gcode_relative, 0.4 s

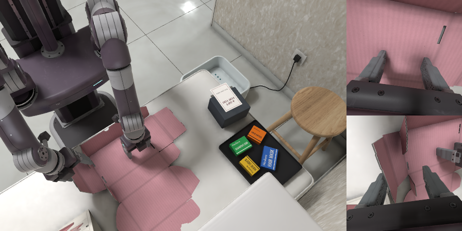R 424 -153 825, 0 32 -95, -2 95 32, 70. L 435 57 712, 1 0 -100, -1 100 0, 70. Base. Camera 843 -113 1754, -37 30 -88, 60 80 2

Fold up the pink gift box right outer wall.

T1 G91 G1 X-0.1 Y60.9 Z11.3 A-10.6 B0.2 C-0.1 S70.0
T2 G91 G1 X-0.1 Y0.3 Z0.1 A0.0 B0.0 C0.0 S70.0
